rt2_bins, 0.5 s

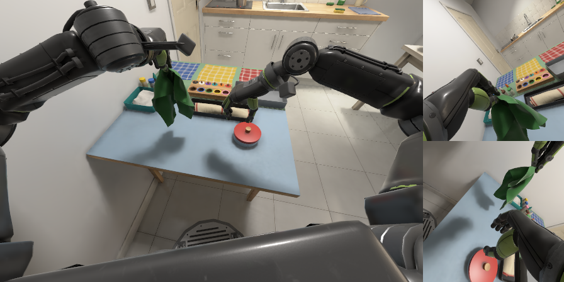R 433 -151 189, -1 0 -100, 41 91 0, 48, tips 15 15 125, 21 78 125, 4 79 125, -12 78 122, -28 81 109. L 536 59 325, 49 -6 -87, -86 11 -50, 0, tips 12 -40 124, 21 -50 125, 2 -50 125, -13 -47 121, -28 -49 109. Base. Camera 97 -11 517, 60 -9 -79, -14 -99 0

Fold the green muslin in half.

0 128 128 128 128 128 128 126 128 128 128 128 128 128 128 128 128 128 128 128 128 128 128 128 128 128 128 128 128 255 128 128 128 128 128 128 128 128 128 128 128 128 128 128 128 128 128 128
